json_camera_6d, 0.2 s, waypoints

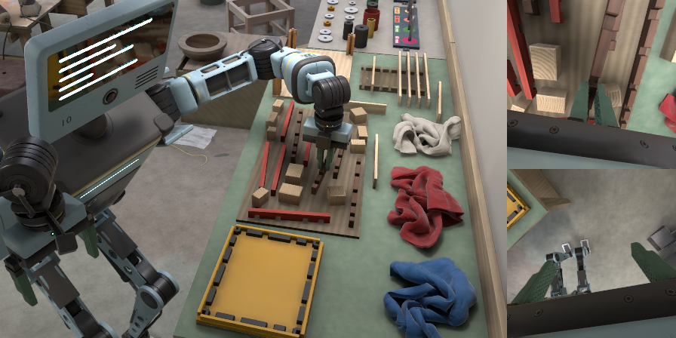R -304 164 854, 1 78 62, -60 50 -62, 110. L 181 -12 1365, 1 79 61, 93 22 -30, 10. Base. Camera 930, -1 -78 -62
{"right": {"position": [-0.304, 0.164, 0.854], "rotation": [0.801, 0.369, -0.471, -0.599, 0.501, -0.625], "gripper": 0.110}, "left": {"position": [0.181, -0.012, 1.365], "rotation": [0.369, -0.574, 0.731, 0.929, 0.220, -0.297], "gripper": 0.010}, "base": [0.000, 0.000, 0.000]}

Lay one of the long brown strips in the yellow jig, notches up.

{"right": {"position": [-0.304, 0.165, 0.853], "rotation": [0.801, 0.369, -0.472, -0.599, 0.501, -0.625], "gripper": 0.110}, "left": {"position": [0.173, -0.007, 1.332], "rotation": [0.621, -0.486, 0.615, 0.784, 0.374, -0.496], "gripper": 0.000}, "base": [0.000, 0.000, 0.000]}
